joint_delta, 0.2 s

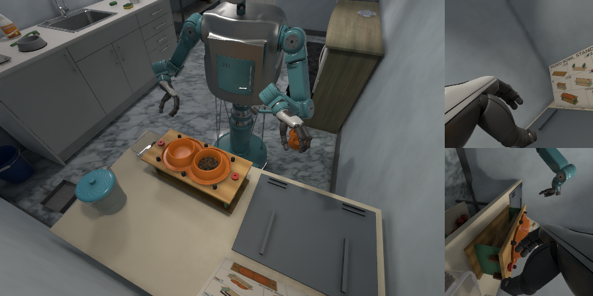R joints 1 36 3 137 56 -58 -70, 455 -218 177, 78 -2 -63, 12 99 11, 54, tips 15 12 124, 21 81 125, 4 81 125. L joints 24 25 -17 130 -39 -98 64, 512 369 240, 53 36 -77, -37 -72 -59, 52, tips 15 -13 124, 21 -80 125, 4 -80 125. Torso joints 278. Base. Camera 1029 344 787, -59 -28 -76, -41 91 -3

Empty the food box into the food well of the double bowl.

R438499553503506535414499t500500500i500500500m500499500 L500500500499500500500499t500500500i500500500m500501500 B500500500
